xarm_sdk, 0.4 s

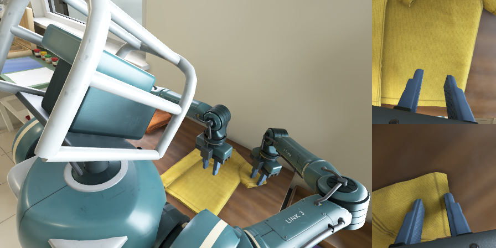R 554 -195 14, 0 1 -100, -51 -86 0, 29. L 388 -61 103, 7 -7 -99, -10 -99 6, 31. Base. Camera -99 -248 614, 70 45 -56, 60 -79 12
right.set_servo_cartesian([554.2, -194.7, 14.5, -179.8, 0.4, -30.8])
right.set_gripper_position(228)
left.set_servo_cartesian([388.3, -61.3, 102.9, 176.6, -4.6, -5.5])
left.set_gripper_position(236)
base.move(0.0, 0.0, 0.0)

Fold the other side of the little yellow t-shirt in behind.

right.set_servo_cartesian([554.1, -195.7, 10.5, -179.8, 0.6, -30.8])
right.set_gripper_position(229)
left.set_servo_cartesian([325.0, -101.2, 78.8, 178.1, -2.1, -2.4])
left.set_gripper_position(230)
